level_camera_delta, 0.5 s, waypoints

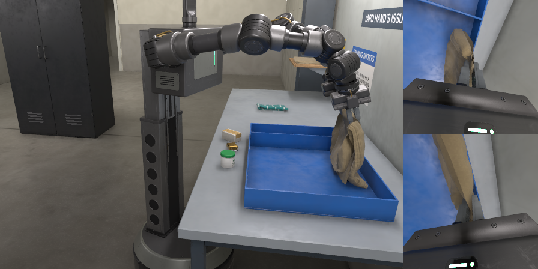R 518 333 1041, 35 94 7, 92 -33 -21, 8. L 546 331 1199, 32 94 -12, 93 -34 -14, 7. Base. Camera 1359, 0 34 94, 100 0 0

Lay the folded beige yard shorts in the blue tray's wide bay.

R356561524500500495497 L357563525500500496497 B500500500
